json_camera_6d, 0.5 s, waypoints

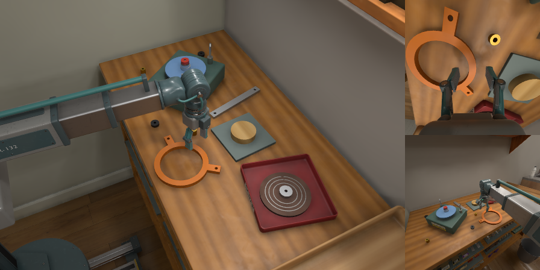R -19 15 1138, 0 66 75, 69 -55 48, 56. Base. Camera 916, -1 -66 -75
{"arm": {"position": [-0.019, 0.015, 1.138], "rotation": [-0.727, -0.513, 0.456, 0.687, -0.546, 0.480], "gripper": 0.056}, "base": [0.000, 0.000, 0.000]}

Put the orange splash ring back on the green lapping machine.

{"arm": {"position": [-0.020, 0.039, 1.165], "rotation": [-0.782, -0.462, 0.418, 0.623, -0.590, 0.514], "gripper": 0.056}, "base": [0.000, 0.000, 0.000]}
